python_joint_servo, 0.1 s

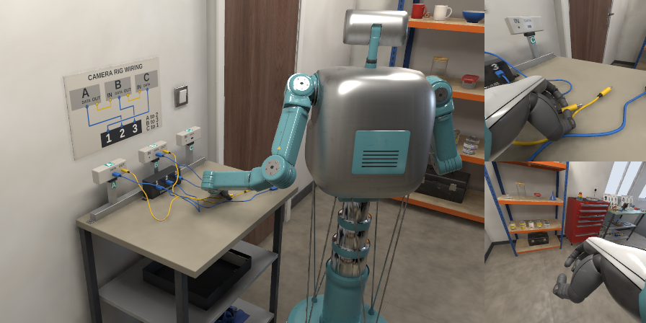R joints 4 22 4 137 -8 -99 86, 430 -370 213, 55 15 -82, 26 -97 0, 10, tips 18 30 107, 17 65 108, 7 44 74. L joints -38 12 53 91 95 -62 -41, 150 478 -3, 26 -51 -82, -91 -41 -4, 0, tips 18 -35 106, 19 -56 108, 7 -43 68. Torso joints 389. Base. Camera -1486 537 860, 92 -6 -39, -6 -100 2
right.servo_j([0.064, 0.382, 0.075, 2.390, -0.140, -1.723, 1.507])
right.gripper.move(0.010)
right.move_thumb(0.018, 0.030, 0.107)
right.move_index(0.017, 0.065, 0.108)
right.move_middle(0.007, 0.044, 0.074)
left.servo_j([-0.669, 0.202, 0.924, 1.583, 1.651, -1.077, -0.711])
left.gripper.move(0.000)
left.move_thumb(0.018, -0.035, 0.106)
left.move_index(0.019, -0.056, 0.108)
left.move_middle(0.007, -0.043, 0.068)
torso.move(0.389)
base.move(0.000, 0.000, 0.000)

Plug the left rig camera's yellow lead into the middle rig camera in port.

right.servo_j([0.065, 0.382, 0.074, 2.390, -0.141, -1.724, 1.507])
right.move_thumb(0.017, 0.029, 0.106)
right.move_index(0.017, 0.064, 0.108)
right.move_middle(0.007, 0.044, 0.073)
left.servo_j([-0.668, 0.202, 0.923, 1.585, 1.648, -1.074, -0.709])
left.move_thumb(0.019, -0.049, 0.099)
left.move_index(0.021, -0.042, 0.100)
left.move_middle(0.007, -0.043, 0.066)
